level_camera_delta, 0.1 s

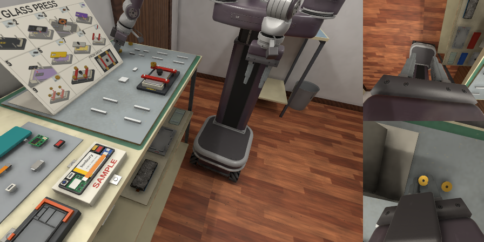R -318 386 901, -48 87 -7, -14 0 99, 25. L 266 304 545, 0 100 1, -90 -1 43, 40. Base. Camera 1253, 4 68 73, 100 -6 0

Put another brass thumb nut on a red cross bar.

R499501501500500500475 L499500500
